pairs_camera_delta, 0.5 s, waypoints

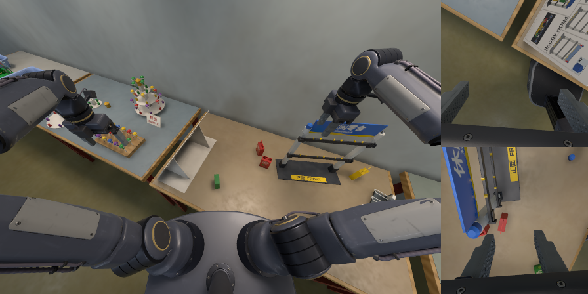R 381 -72 544, 0 58 81, -11 81 -58, 48. L -410 -17 538, 0 58 81, 100 0 0, 110. Base. Head 0 54. Camera 830, 0 -58 -81

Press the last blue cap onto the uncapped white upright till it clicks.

R: position x=-5 y=+80 z=-53 rotation rx=-0.1 ry=-0.4 rz=+0.3 | L: position x=+0 y=+0 z=+1 | base forward=+0 left=+0 turn_left=+0.0 | head pan=+0.1 tilt=+0.0
